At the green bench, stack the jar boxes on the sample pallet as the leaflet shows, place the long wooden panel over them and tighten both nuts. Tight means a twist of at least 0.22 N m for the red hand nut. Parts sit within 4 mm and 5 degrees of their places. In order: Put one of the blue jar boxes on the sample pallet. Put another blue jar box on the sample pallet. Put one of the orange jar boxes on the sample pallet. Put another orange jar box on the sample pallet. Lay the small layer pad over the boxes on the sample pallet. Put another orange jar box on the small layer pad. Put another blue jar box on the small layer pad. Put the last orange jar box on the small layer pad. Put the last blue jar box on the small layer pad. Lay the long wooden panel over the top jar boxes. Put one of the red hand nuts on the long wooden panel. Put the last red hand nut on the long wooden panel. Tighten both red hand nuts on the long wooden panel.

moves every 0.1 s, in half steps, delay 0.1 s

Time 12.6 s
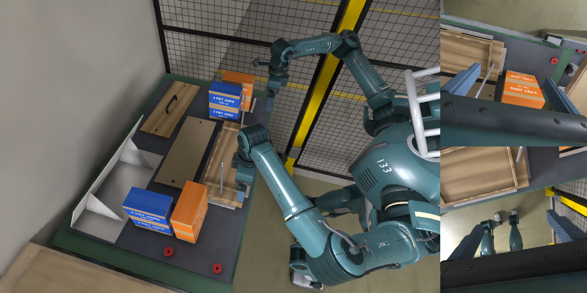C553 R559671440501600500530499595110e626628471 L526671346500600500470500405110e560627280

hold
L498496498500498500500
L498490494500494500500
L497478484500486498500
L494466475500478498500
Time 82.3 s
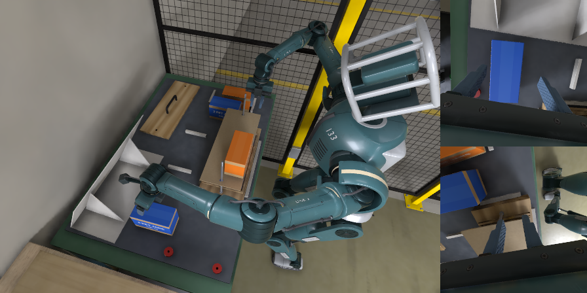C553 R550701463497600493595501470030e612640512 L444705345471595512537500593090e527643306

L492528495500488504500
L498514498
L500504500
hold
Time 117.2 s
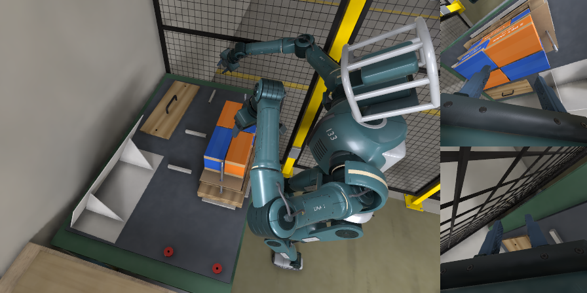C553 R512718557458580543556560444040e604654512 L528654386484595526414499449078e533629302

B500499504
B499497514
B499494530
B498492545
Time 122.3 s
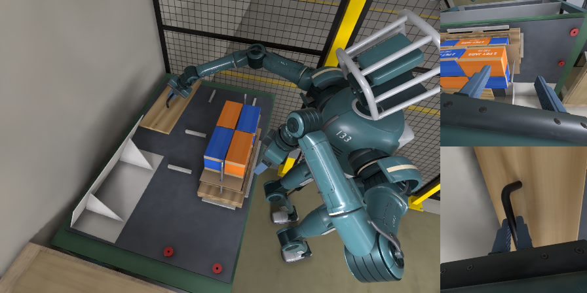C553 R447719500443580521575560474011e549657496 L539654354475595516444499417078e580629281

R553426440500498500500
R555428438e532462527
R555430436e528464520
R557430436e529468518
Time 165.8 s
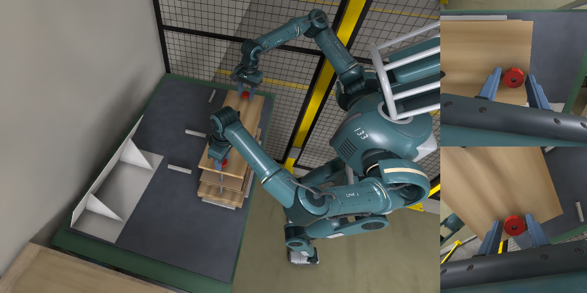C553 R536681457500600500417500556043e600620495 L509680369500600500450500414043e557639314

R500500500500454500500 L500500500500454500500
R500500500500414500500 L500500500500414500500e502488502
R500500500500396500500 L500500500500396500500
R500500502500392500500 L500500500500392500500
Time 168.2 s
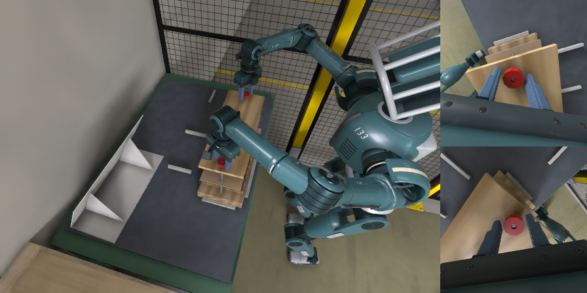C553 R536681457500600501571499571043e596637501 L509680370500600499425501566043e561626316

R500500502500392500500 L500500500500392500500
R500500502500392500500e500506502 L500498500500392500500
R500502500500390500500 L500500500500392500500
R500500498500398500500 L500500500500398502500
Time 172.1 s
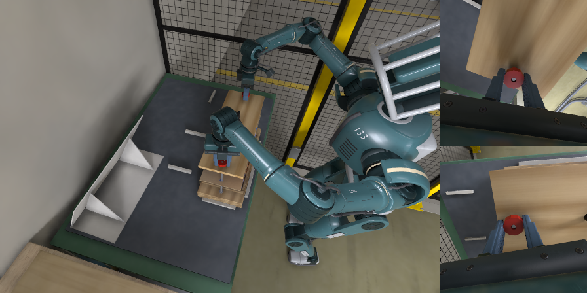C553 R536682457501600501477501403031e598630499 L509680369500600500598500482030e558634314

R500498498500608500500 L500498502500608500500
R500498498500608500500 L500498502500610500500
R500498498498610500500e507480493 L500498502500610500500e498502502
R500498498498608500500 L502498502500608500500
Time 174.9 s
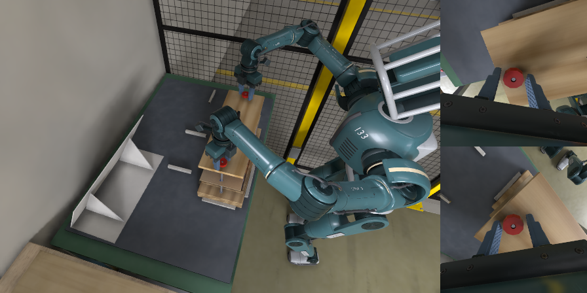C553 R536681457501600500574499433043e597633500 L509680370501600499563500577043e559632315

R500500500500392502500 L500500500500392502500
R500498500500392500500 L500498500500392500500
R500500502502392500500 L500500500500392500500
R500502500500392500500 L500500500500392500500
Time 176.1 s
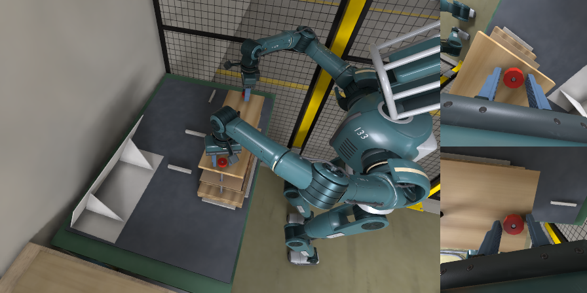C553 R536681457501600500476500597043e595640501 L509680370500600499404500471043e563621318

R500500500500458500500 L500500500500458500500
hold
hold
hold
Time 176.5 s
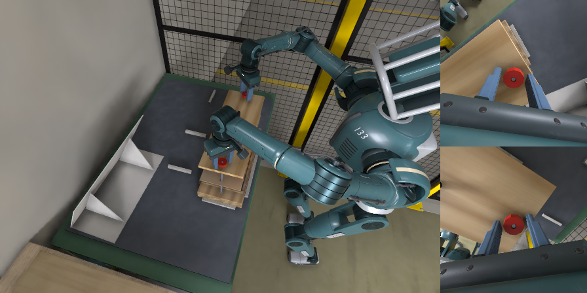C553 R536681457501600500458500591043e595641501 L509680370500600499411499454043e564620319

R500500500500502500460 L500500500500500500460
R500500500500500500460 L500500500500500500460
R500500500500500500460 L500500500500500500460
R500500500500500500467 L500500500500500500466
R500500500
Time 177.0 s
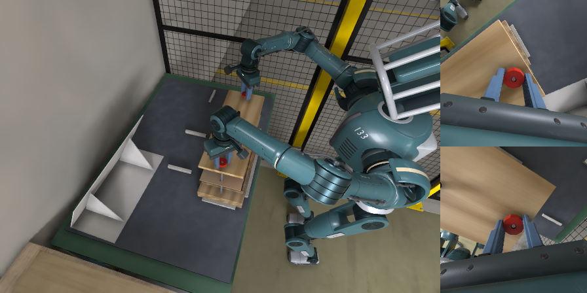C553 R536681457501600500459500591031e595641501 L509680370500600499411499454032e564620319

hold
R500500500500524500500 L500500500500524498500
R500500500500568500500 L500500500500568498500
R500500500500598500500e506488500 L500500500500598500500
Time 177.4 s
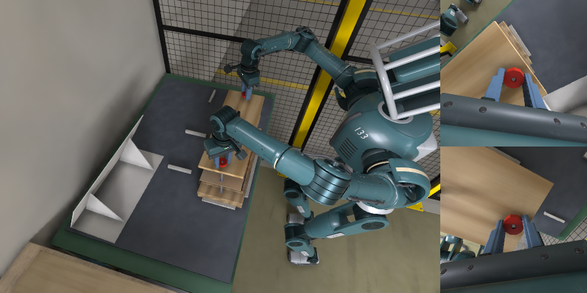C553 R536681457501600500472500596031e595640501 L509680370500600499406500466032e563620319

R500500500500608500500 L500500500500608500500
R500500500500610500500 L500500500500610498500
R500500500500610500500 L500500500500610498500
R500500500500610500500 L500500500500608498500
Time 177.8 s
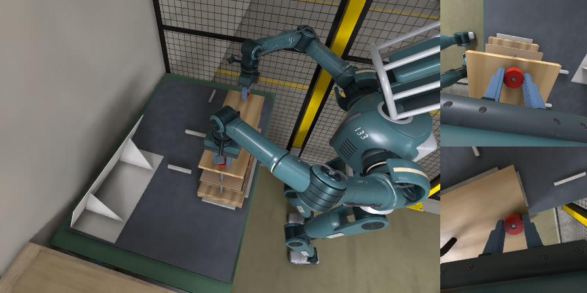C553 R536681457500600500550500587031e596638501 L509680370500600499411500545032e562624317

R500500500500608500500e504484498 L500500500500608500500e496510496
R500500500500608500500 L500500500500608500500
R500500500500610500500 L500500500500610500500
R500500500500610500500 L500500500500610500500
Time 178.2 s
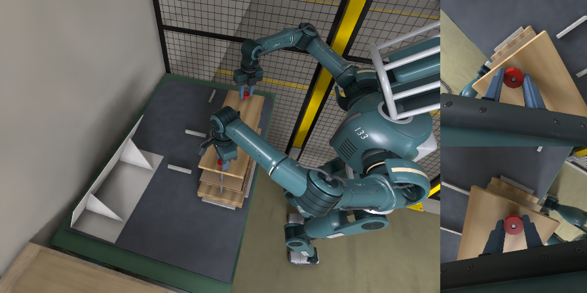C553 R536681457500600500597500523031e596636501 L509680370500600500471500596032e561627315

R500500500500608500500 L500500500500608500500
R500500500500610500500e504484496 L500498500500610500500
R500500500498610500500 L500498500498610500500
R500500500498608500500 L500498500498608500500
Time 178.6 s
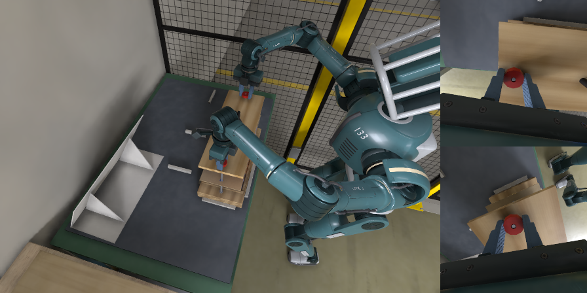C553 R536681457500600501583500445031e597634500 L509680369500600500551500586032e559631314

R500500500498608500500 L500498502500608500500e496506502
R500500500498610500500 L500498500500610500500
R500500498498610500500e504482494 L500498500500610500500
R500500498498608500500 L500498502500608500500
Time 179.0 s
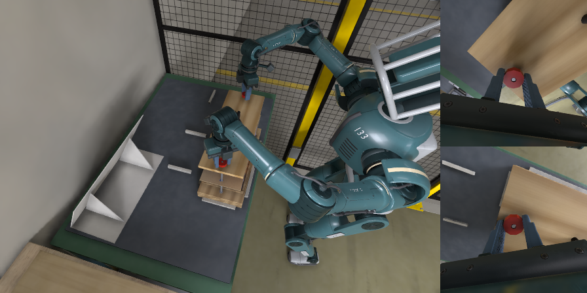C553 R536681457500600501517501401031e597631500 L509680369500600500597500522032e559633314

R500500498498610500500 L500498502500610500500
R500498498498610500500 L500498502500610500500
R500498498498608500500 L500498502500608500500
R500498498498608500500e506482494 L500498502500608500500e498502500
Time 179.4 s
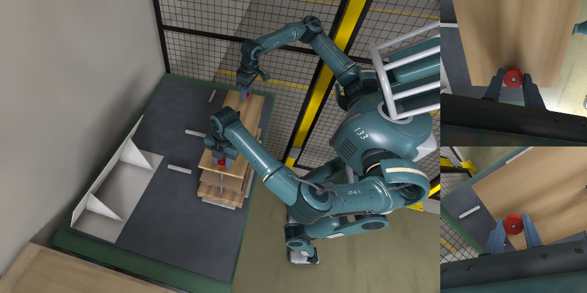C553 R536681457501600501439501420031e598628498 L509680369500600500583500444032e558636314

R500498498498610500500 L500498502500610500500
R500498498498610500500 L500498502500610500500
R500498498498608500500 L500498500500610500500
R500498498500608500500 L500498500500608500500
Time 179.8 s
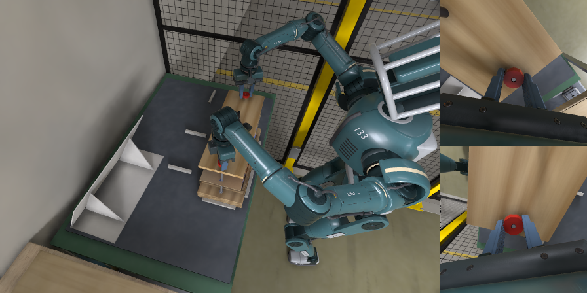C553 R536681457501600501401501490031e599624497 L509680369500600500516500401032e557637314

R500498498500608502500e507478489 L500498500500608500500
R500498498500586502513 L500498502500586500511
R500498498500542502500 L500498502500542500500
hold
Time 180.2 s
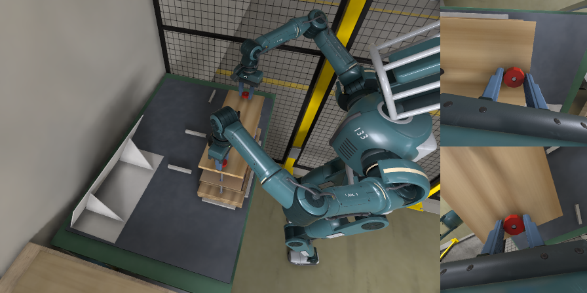C553 R536681457501600500416500555039e600621495 L509680370500600500450500413041e557639314

R500502502500500500500
R500500502500474500500 L500502498500474500500
R500500502500432500500 L500500498500432500500e502488500
R500500500500402500500 L500500500500402500500
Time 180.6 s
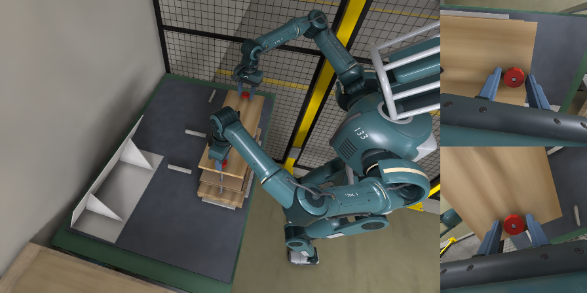C553 R536681457500600500410500544044e600621495 L509680369500600500462500408043e557639314

R500502500500392500500 L502500502500392500500
R500500500500392500500 L500500500500392500500
R500500500500392500500e498512506 L500498500500392500500
R500500500500392500500 L500500500500390500500
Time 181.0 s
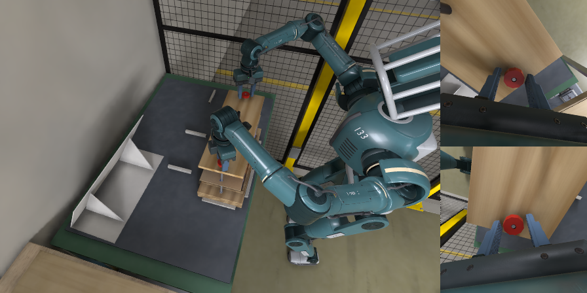C553 R536681457501600500406501466044e599625497 L509680370500600499540499408043e557637314

R500500500500390502500 L500500500500390500500
R500500502500392502500 L500500500500392500500e506486500
R500500502502392500500 L500500500500392500500
R500500500502392500500 L500500500500392500500
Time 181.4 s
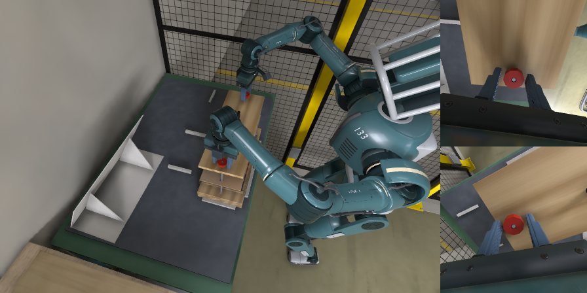C553 R536681457500600500460500408044e599628499 L509680370500600499594499466043e558635314

R500500498500390500500e498510504 L500500500502392500500
R500500500500390500500 L500498500500390502500
R500500500500392500500 L500500498500390500500
R500500500500392500500 L500500500500392500500
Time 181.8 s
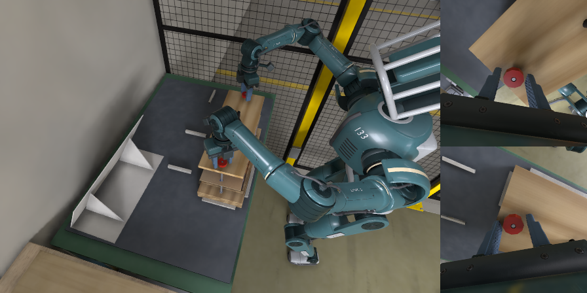C553 R536681457500600500550500413044e597632500 L509680370500600500584500555043e559633314

R500500500500392500500e498508502 L500500500500392500500e506484502
R500500500500392500500 L500500502500392500500
R500500500500392500500 L502500500500392500500
R500502500500390500500 L500500500500390500500
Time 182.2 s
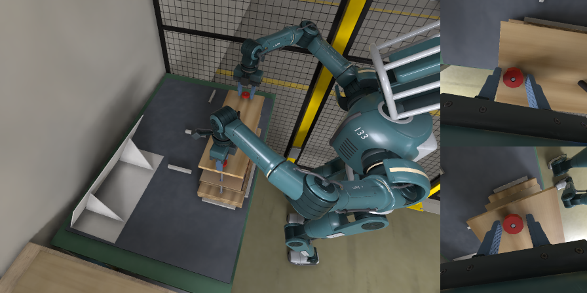C553 R536681457500600500594500467044e597634500 L509680370500600500528500596043e559630315

R500500500500390500500e498508502 L500500500500390500500
R500500500500392500500 L500500500500392500500
R500498500500392500500 L500498500500392500500
R500500502500392500500 L500500500500392500500e507480509
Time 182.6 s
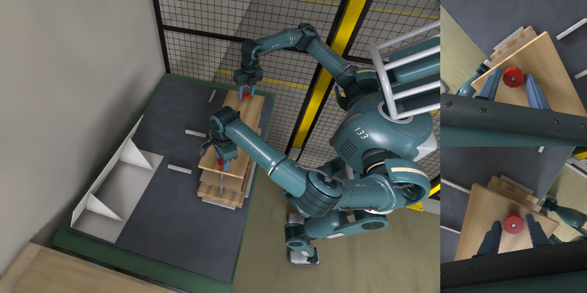C553 R536681457500600500589500546044e596636501 L509680370500600500449500586043e560628315

R500502500500392500500 L500500500500392500500
R500500500500390500500e498506500 L500500500500392500500
R500500500500390500500 L500500498500390500500
R500500500500392500500 L500500500500390500500
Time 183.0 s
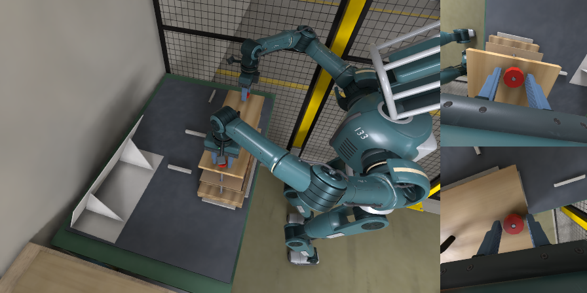C553 R536681457501600500527500596044e595639501 L509680370500600500402500522043e562624317

R500500500500392500500 L500500500500392500500
R500500500500416500500e502502502 L500500500500416500500
R500500500500458500500 L500500500500460500500
L500500500500490500500
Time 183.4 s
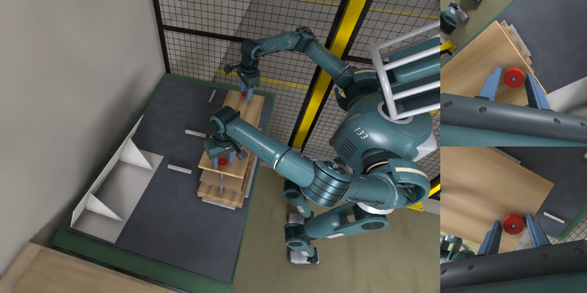C553 R536681457501600500461500592044e595640501 L509680370500600500411500455043e563621318

hold
hold
R500500500500502500460 L500500500500500500460
R500500500500500500460 L500500500500500500460
R500500500500500500460 L500500500500500500461
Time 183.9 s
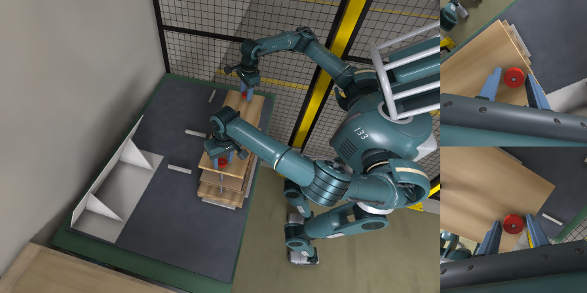C553 R536681457501600500460500592040e595640501 L509680370500600500411500454038e563621318

hold
hold
hold
R500500500500524500500 L500500500500526500500
R500500500500568500500 L500500500500568500500
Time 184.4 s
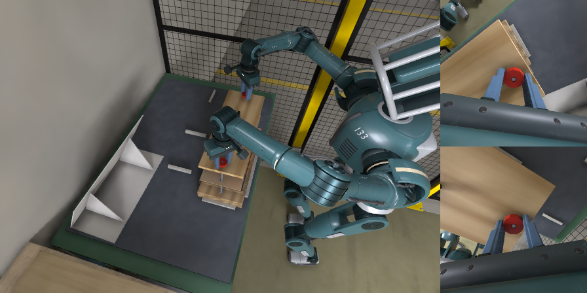C553 R536681457501600500460500591032e595640501 L509680370500600500411500454032e563621318

R500500500500598500500 L500500500498598500500
R500500500500608500500 L500500500498608500500
R500500500500608500500e504486498 L500500500500610500500
R500500500500608500500 L500500500500608500500e496510496
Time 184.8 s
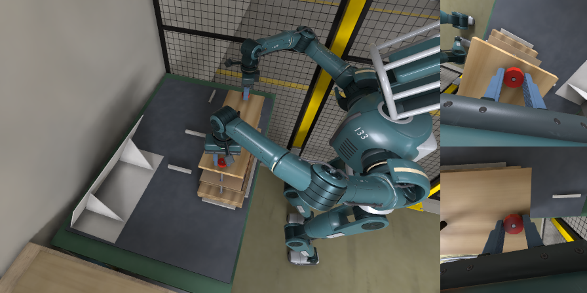C553 R536681457500600500532500595032e596638501 L509680370500600499403500526032e562625316

R500500500500610500500 L500500500500608500500
R500500500500610500500 L500498500500608500500
R500500500500608500500 L500498500500610500500
R500500500500608498500 L500498500500610500500
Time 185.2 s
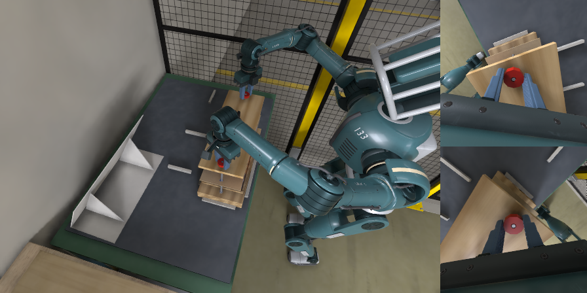C553 R536681457500600500586500551032e596637501 L509680370500600500444500583032e561627315

R500500500500608498500e502484496 L500498500500608500500
R500500500500610500500 L500498500498608500500
R500500500500610500500 L500498500498610500500
R500500500500608500500 L500498500498610500500
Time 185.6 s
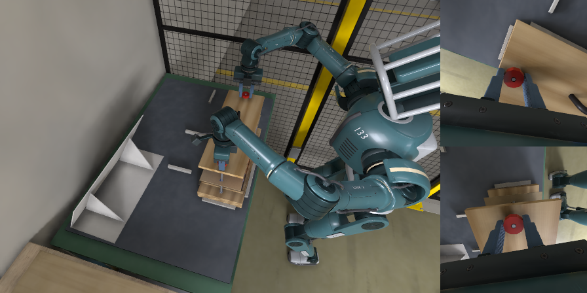C553 R536681457500600500596500472032e597634500 L509680369500600500522500597032e560630314

R500500500500608500500e504486496 L500498502498608500500e498506502
R500500500500608500500 L500498502498608500500
R500500500500610500500 L500498502500610500500
R500500498500610500500 L500498502500610500500
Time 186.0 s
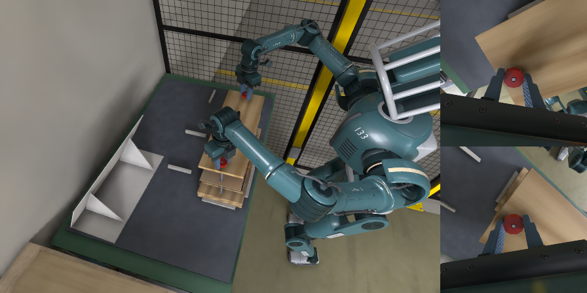C553 R536681457500600500536500407032e598631500 L509680369500600499591500541032e558633314

R500500498500610500500e504482494 L500498502500610500500
R500500498498608500500 L500498502500608500500
R500500498498608500500 L500498502500608500500
R500500498498608500500 L500498502500610500500
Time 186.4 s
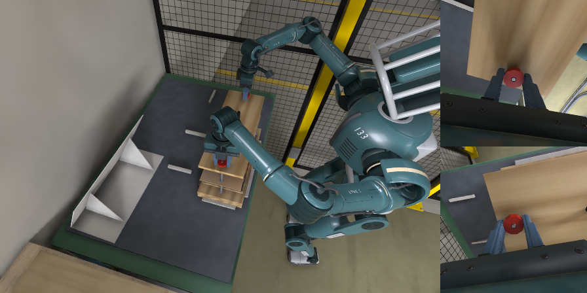C553 R536681457500600501466501406032e598629499 L509680369500600499596500471032e558635314

R500500498498608500500e505482492 L500498502500610500500e500502500
R500500498498610500500 L500498502500610500500
R500500498498610500500 L500498502500608500500
R500500498500608500500 L500498502500608500500
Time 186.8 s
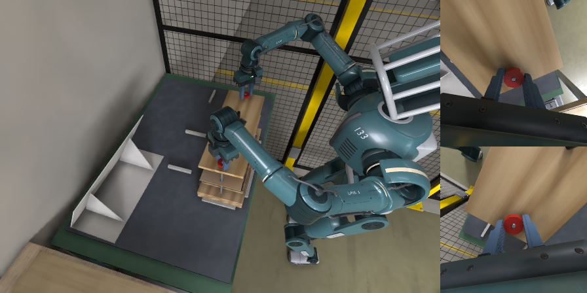C553 R536681457500600500408501461032e599625498 L509680369500600499544499410032e557637314

R500498500500608500500 L502498502500610500500
R500498500500608500500e507478489 L502498500500610500500
R500498500500584500512 L500498500500584500510
R500498500500542500500 L500498500500542500500
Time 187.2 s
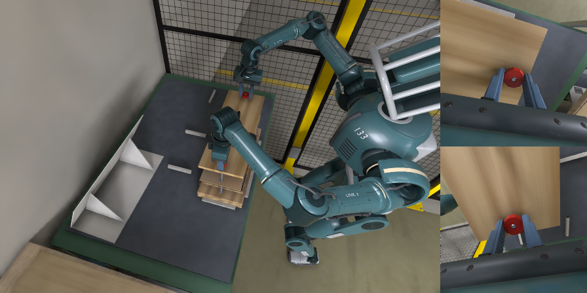C553 R536681457500600500408500540031e600622496 L509680369500600500465500406032e557639313

hold
hold
R500502500500476500500 L500500500500474498500
R502500500500432500500 L502500500500432500500e500488504
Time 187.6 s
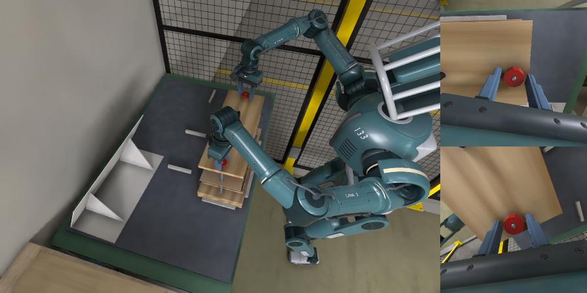C553 R536681457500600500417500556043e600621495 L509680370500600500448500414042e557640314

R500500500500402500500 L500500500500402500500
R500500502500392500500 L500500500500392500500
R500500502500390500500 L500500498500390500500
R500500500500390500500e498514506 L500500500500392500500
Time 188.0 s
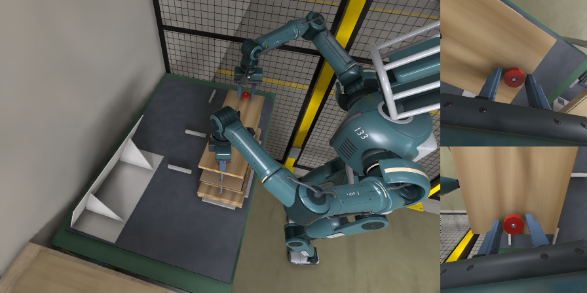C553 R536681457501600500400501496043e599624497 L509680370500600500509500400042e557638314

R500502500500392500500 L500500500500392500500
R500500500500392502500 L500500500500390500500e504486502
R500500500500392502500 L500500500500390500500
R500500500500392500500 L500498502500392500500
